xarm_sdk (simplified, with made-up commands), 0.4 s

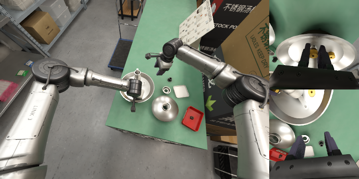R 621 -124 189, -3 19 -98, 98 20 0, 52. L 477 10 92, 18 -5 -98, 24 97 -1, 22. Base. Camera 221 4 716, 43 3 -90, 6 -100 0
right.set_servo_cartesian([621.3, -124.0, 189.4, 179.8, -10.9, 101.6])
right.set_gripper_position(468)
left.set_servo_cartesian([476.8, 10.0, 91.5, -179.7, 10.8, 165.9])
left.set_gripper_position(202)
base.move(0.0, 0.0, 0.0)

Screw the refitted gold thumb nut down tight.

right.set_servo_cartesian([620.8, -124.1, 189.2, 179.9, -10.9, 101.5])
left.set_servo_cartesian([482.7, 18.8, 91.4, -180.0, 10.8, 120.9])
left.set_gripper_position(0)
base.move(0.0, -0.1, 0.0)
